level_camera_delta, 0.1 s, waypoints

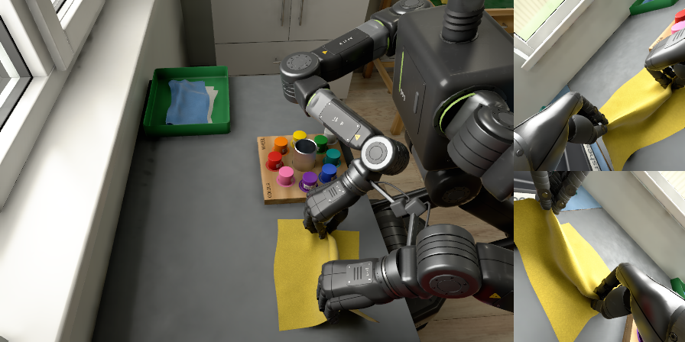R 146 671 431, 0 100 0, -96 0 -28, 0, tips 15 35 125, 22 48 125, 4 51 125, -13 47 122, -28 49 109. L 140 601 254, 0 100 0, 98 0 -19, 0, tips 16 -41 125, 24 -51 126, 4 -46 125, -13 -47 122, -28 -49 109. Base. Camera 687, 0 74 67, 100 0 0

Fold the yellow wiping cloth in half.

R499489501t504532486i497484493m501491496r500500500l500500500 L499496501t503471485i495518492m501508496r500501500l500500500 B500500500
